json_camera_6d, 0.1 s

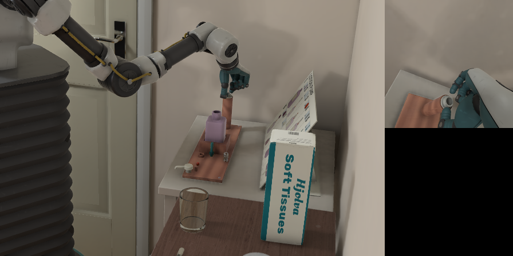R 112 -97 1974, -4 91 41, 45 -35 82, 17, tips 17 25 107, 17 69 108, 6 44 75, -10 40 67, -21 39 60. Base. Camera 823, 4 -91 -41
{"arm": {"position": [0.112, -0.097, 1.974], "rotation": [-0.894, -0.215, 0.394, 0.446, -0.350, 0.824], "gripper": 0.017, "thumb": [0.017, 0.025, 0.107], "index": [0.017, 0.069, 0.108], "middle": [0.006, 0.044, 0.075], "ring": [-0.010, 0.040, 0.067], "little": [-0.021, 0.039, 0.060]}, "base": [0.000, 0.000, 0.000]}

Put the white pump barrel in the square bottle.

{"arm": {"position": [0.112, -0.097, 1.974], "rotation": [-0.894, -0.214, 0.393, 0.446, -0.349, 0.824], "gripper": 0.010, "thumb": [0.018, 0.030, 0.107], "index": [0.018, 0.064, 0.108], "middle": [0.006, 0.044, 0.075], "ring": [-0.010, 0.040, 0.067], "little": [-0.021, 0.039, 0.060]}, "base": [0.000, 0.000, 0.000]}
